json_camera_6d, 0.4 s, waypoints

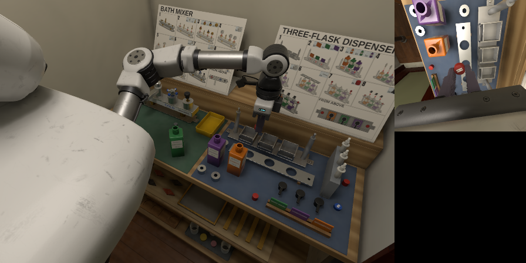R 202 -18 718, 2 72 69, 40 -64 65, 21. Camera 676, -1 -72 -69
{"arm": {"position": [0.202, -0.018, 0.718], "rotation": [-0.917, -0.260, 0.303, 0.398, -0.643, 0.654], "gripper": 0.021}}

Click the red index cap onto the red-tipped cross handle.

{"arm": {"position": [0.074, -0.093, 0.798], "rotation": [-0.865, -0.338, 0.370, 0.501, -0.605, 0.619], "gripper": 0.010}}
